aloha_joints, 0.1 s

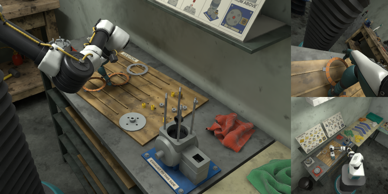R joints 0 52 96 91 -100 -97, 304 -394 55, -1 3 -100, -28 96 3, 96, tips 16 -16 121, 25 129 111, 4 113 123, -16 134 108, -28 101 104. Torso joints 449. Base. Camera -629 -804 759, 77 16 -61, 20 -98 0
[-0.008, 0.915, 1.674, 1.583, -1.739, -1.696, 1.00, 0.016, -0.016, 0.121, 0.025, 0.129, 0.111, 0.004, 0.113, 0.123, -0.016, 0.134, 0.108, -0.028, 0.101, 0.104, 0.449, 0.000, 0.000, 0.000]

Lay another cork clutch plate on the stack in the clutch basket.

[0.016, 0.890, 1.684, 1.567, -1.744, -1.650, 1.00, 0.015, -0.009, 0.123, 0.024, 0.129, 0.111, 0.004, 0.106, 0.125, -0.016, 0.134, 0.108, -0.028, 0.101, 0.104, 0.449, 0.000, 0.000, 0.000]
